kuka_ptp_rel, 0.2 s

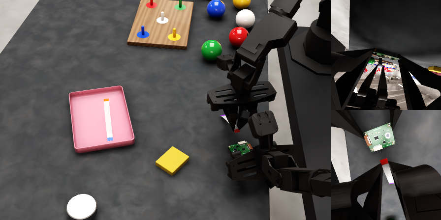R joints 51 21 104 -2 53 121, 326 -155 40, 3 0 -100, 93 35 3, 12. L joints 66 41 96 -12 -13 11, 305 -95 15, 30 -77 -56, 93 38 -2, 49. Camera 436 580 779, 5 -72 -69, -100 -8 1

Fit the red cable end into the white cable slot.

R: PTP_REL {A1 0.63, A2 1.36, A3 0.00, A4 -0.20, A5 -1.08, A6 0.49}
R: GRIP(1.9)
L: PTP_REL {A1 0.04, A2 0.10, A3 0.00, A4 1.01, A5 -0.32, A6 -0.86}
L: GRIP(39.2)
